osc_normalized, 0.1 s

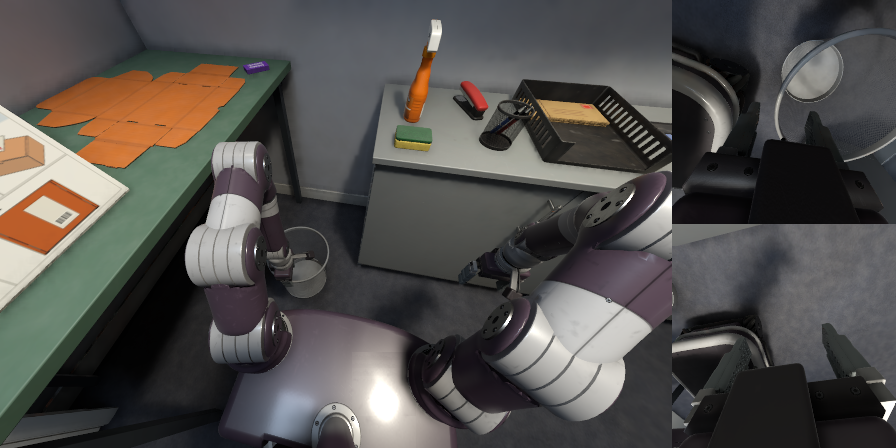R 328 -344 495, 0 0 -100, 0 -100 0, 94. L 296 244 343, 6 1 -100, 97 22 6, 60. Base. Head 12 54. Camera 13 14 1112, 57 12 -81, 20 -98 0

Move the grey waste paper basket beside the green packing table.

[0.000, 0.000, 0.000, 0.000, 0.000, 0.000, -1.00, -0.006, -0.001, -0.057, 0.000, 0.000, 0.000, 0.15, 0.000, 0.000, 0.000, 0.000, 0.000]
